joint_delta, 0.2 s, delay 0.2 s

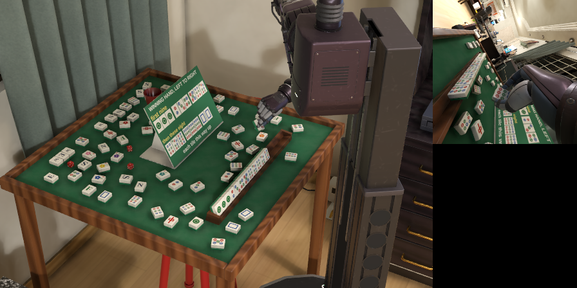R joints -16 84 -85 102 63 69 -48, 150 -319 127, 59 9 -80, 51 73 46, 13, tips 13 21 104, 13 56 105, 6 38 52, -8 34 48, -18 34 43. Torso joints 772. Base. Camera 476 1558 1367, -8 -82 -57, -100 10 0

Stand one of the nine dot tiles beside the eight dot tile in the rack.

R424397496565713533037487t502518495i502483495m500500500r500501499l500500500 B500500500
